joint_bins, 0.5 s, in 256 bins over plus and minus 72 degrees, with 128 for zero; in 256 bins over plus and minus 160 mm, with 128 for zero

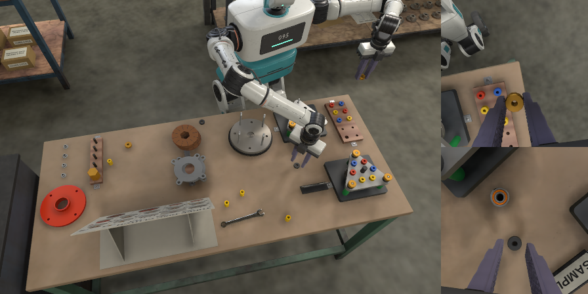R joints 108 16 -125 74 -63 68 111, 543 -119 40, -1 0 -100, 90 43 -1, 37. L joints 102 69 -81 121 -75 105 36, 360 300 175, 0 0 -100, 31 95 0, 29. Torso joints 296. Base. Camera 980 -695 1157, -48 24 -84, 44 90 0

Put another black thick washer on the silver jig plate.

123 127 127 127 126 124 128 73 128 128 128 128 128 128 128 0 128 128 128 128
